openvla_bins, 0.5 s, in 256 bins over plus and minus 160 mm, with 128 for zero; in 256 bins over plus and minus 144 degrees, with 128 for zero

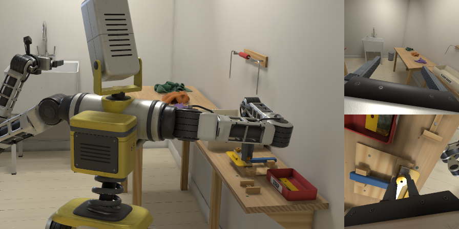R 292 166 1767, -4 96 26, -73 15 -67, 25. L -499 -216 1807, 17 -18 97, 98 14 -15, 110. Base. Camera 1495, 4 -96 -26

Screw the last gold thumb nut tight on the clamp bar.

128 129 128 128 138 131 92 128 128 128 128 128 128 255 128 128 128
